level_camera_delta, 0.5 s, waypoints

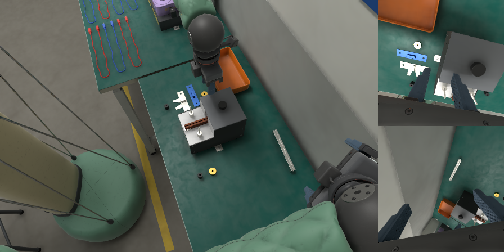R 224 507 160, 18 80 57, -58 56 -60, 110. L -3 667 491, 0 100 0, 33 0 -94, 38. Base. Camera 836, -8 88 46, 100 10 0

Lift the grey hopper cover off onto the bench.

R500500499 L541508444500500500500
